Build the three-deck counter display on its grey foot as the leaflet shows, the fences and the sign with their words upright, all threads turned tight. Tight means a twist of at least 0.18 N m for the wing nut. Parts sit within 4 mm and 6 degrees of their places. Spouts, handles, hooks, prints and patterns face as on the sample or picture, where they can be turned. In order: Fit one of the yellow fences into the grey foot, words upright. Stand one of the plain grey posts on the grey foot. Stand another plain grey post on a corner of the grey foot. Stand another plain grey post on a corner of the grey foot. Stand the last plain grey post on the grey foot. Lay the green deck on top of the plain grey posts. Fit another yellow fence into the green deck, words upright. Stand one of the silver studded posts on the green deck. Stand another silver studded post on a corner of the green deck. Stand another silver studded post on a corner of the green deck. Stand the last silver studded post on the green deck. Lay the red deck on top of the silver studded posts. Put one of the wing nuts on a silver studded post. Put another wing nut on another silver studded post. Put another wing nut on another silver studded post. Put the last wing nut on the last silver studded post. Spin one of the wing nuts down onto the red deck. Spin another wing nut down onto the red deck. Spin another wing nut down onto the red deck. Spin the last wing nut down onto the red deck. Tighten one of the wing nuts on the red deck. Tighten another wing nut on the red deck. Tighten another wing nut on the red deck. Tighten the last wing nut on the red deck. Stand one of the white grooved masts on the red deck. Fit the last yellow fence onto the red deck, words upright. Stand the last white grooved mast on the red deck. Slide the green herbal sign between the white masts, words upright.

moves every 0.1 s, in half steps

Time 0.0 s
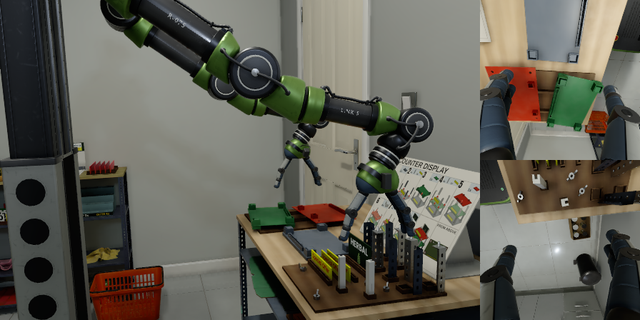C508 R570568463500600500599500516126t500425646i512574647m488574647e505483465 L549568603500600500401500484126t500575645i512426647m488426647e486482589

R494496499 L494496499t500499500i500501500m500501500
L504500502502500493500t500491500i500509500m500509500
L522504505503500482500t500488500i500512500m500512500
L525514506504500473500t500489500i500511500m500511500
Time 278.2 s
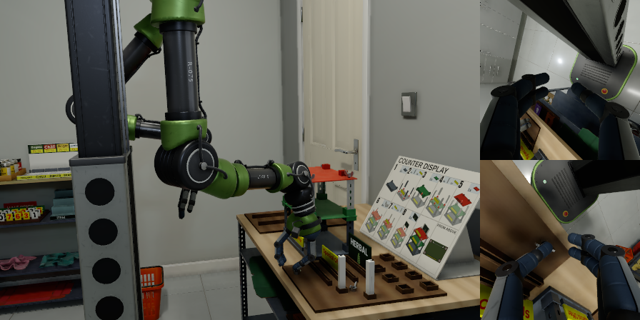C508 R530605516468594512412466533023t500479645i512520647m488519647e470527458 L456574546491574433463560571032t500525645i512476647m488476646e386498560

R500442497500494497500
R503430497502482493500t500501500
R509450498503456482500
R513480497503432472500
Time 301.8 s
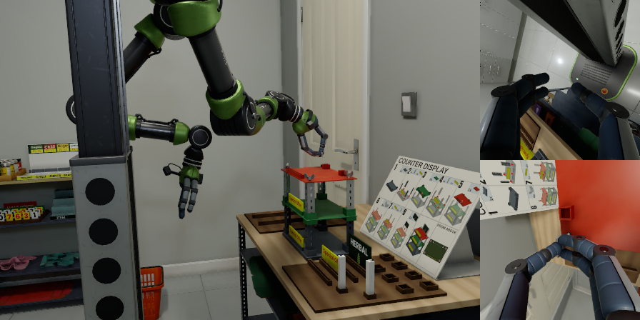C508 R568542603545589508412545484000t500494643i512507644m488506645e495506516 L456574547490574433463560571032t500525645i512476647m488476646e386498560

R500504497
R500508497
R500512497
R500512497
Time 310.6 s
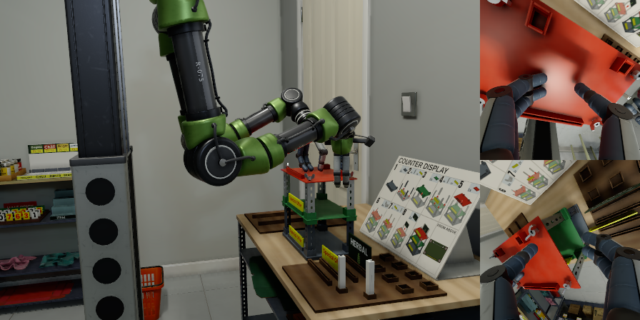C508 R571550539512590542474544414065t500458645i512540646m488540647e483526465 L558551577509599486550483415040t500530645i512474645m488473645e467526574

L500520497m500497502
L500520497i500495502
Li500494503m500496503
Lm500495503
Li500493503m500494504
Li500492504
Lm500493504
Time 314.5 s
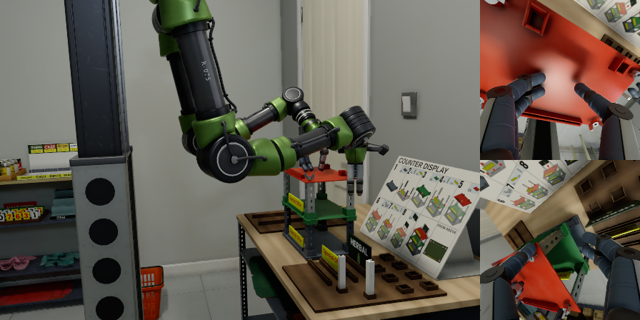C508 R579556537512590542474544414068t500455645i512540646m488540647e489526467 L559550577508599487550484415042t500530645i512471647m488471647e468526574

R453500502t500504500
R459500523t500504500
R469500538t500504500
R488500548
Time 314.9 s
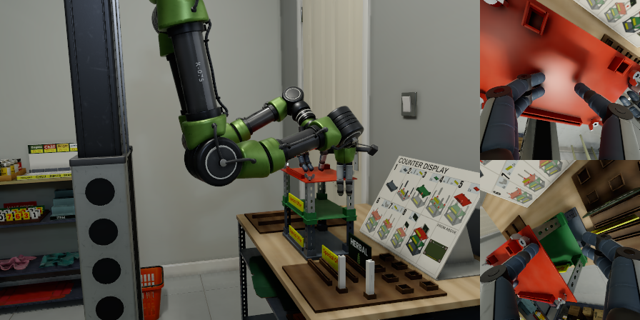C508 R572556539512590542474544414063t500461645i512540646m488540647e484526465 L559550577508599487550485415043t500530645i512470647m488470647e468526574

R507500551t500499500
R528500541
R540502527t500496500
R549500507t500495500
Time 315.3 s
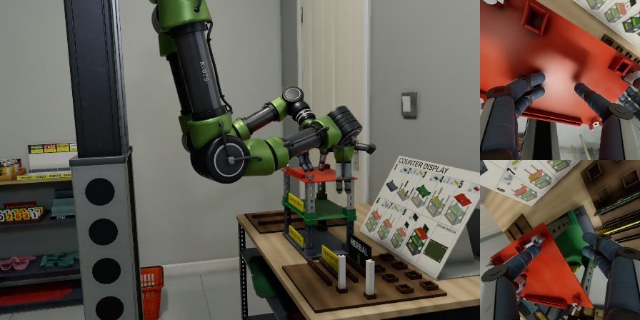C508 R575556545512590542474544414061t500462645i512540646m488540647e488526468 L559550577508599487550484415043t500530645i512471647m488470647e468526574

R547500488 Li500488502m500492503
R537500470t500496500
R523500458 Li500488502m500492503
R501502453
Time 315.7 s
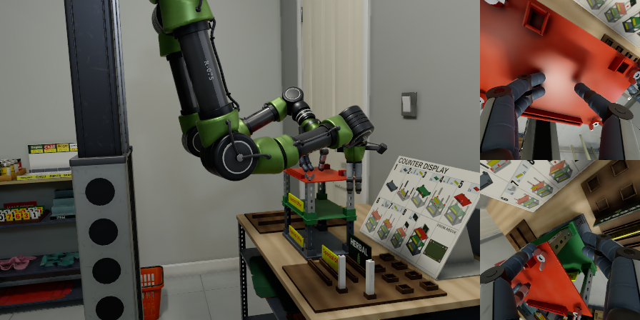C508 R581556542512590542475544414068t500456645i512540646m488540647e492525469 L559550577508599487550484415042t500530645i512471646m488471647e468526574

R482502458t500501501
R466502471t500502501
R456500487t500504500
R455500508t500505500
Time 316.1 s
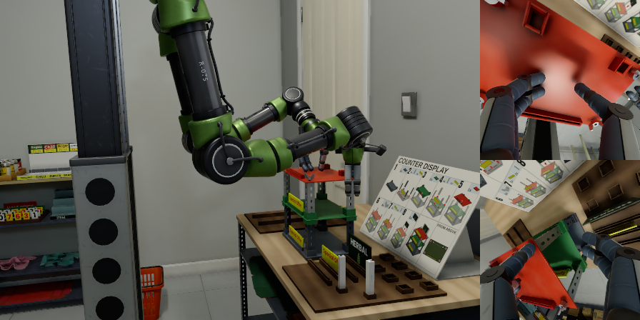C508 R577556536512590542474544414068t500455646i512540646m488540647e487526466 L558550577508599487550485415043t500530645i512471647m488471647e468526574

R459500525t500505500 Li500489502
R474500541
R491500549
R513500548t500499500
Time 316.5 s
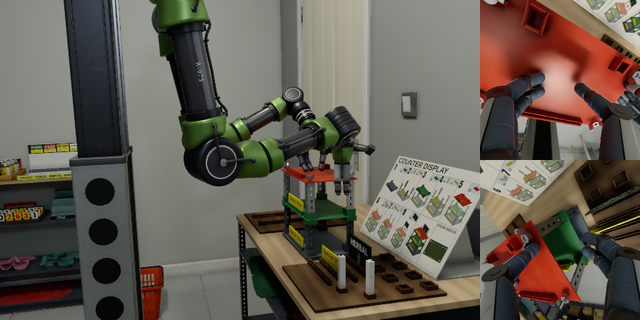C508 R572556541512590542474544414062t500462646i512540646m488540647e484526466 L559550577508599487550485415043t500530645i512470647m488470647e468526574

R530500540
R542500523t500496500
R549500504t500495500
R546500484
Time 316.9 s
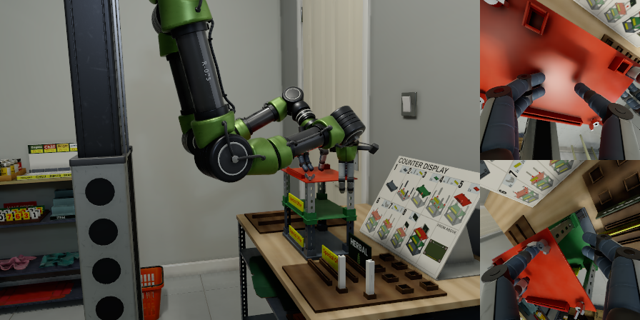C508 R577556546512590542475544414063t500460646i512540646m488540647e490525469 L559550577508599487550484415042t500530645i512471647m488471647e468526574

R535500467t500496499
R516500456
R498502453
R477502462t500502500
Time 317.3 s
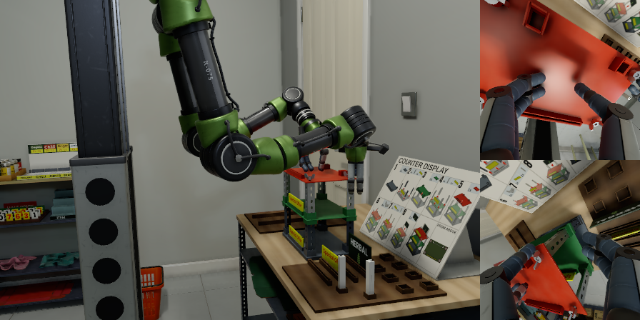C508 R581556540512590542474544414069t500454645i512540646m488540647e491525468 L559550577508599487550484415042t500530645i512471646m488471647e468526574

R463502473t500504500
R455502492
R456500510t500505500
R464500529t500504501
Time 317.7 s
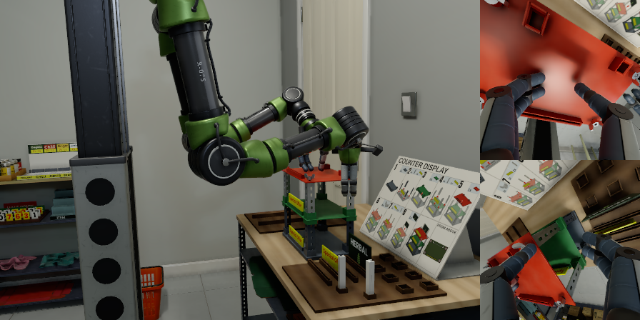C508 R575556537513590542474544414066t500457645i512540646m488540647e485526465 L559550577508599487550485415043t500530645i512470646m488471647e468526574

R475500543t500503501 Li500490502
R496500549 Lm500493502
R515500547
R533500535t500497500
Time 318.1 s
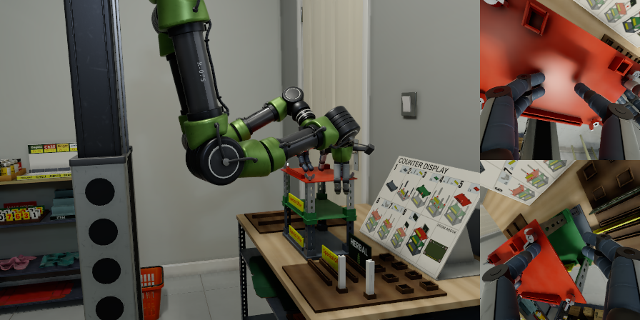C508 R573556543512590542474544414060t500463646i512540646m488540647e485526467 L559551577508599487550485415043t500530645i512470646m488471646e468526574

R545502520t500496500 Li500490503
R548500500t500495500 Li500490503
R546500481t500495500 Li500490503
R532500464t500496500 Lm500492503
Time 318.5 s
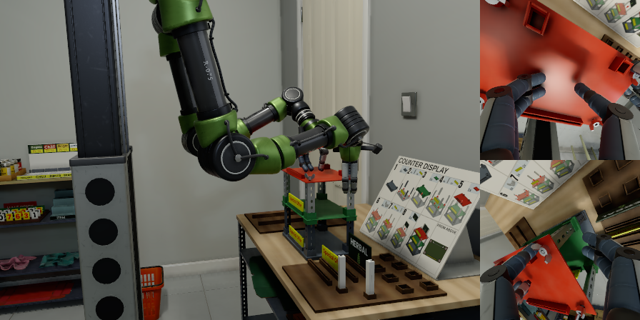C508 R579556545512590542475544414065t500458646i512540646m488540647e491525469 L558551577508599487550484415042t500530645i512471646m488471646e468526574

R515500455
R492502455
R474502462t500502500
R461500477t500504500 L497524500i500489503m500491503
